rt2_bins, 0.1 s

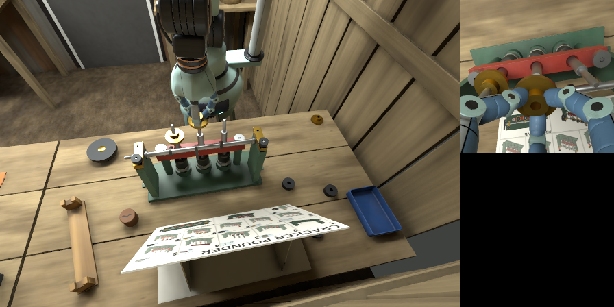R 349 -76 272, -3 0 -100, 64 77 -2, 18, tips 0 -18 146, 14 8 146, -14 9 145. Base. Camera 754 -89 685, -55 14 -82, 19 98 4

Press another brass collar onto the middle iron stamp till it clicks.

0 128 128 126 128 128 128 249 128 128 128 128 128 128 128 128 128 128 128 128
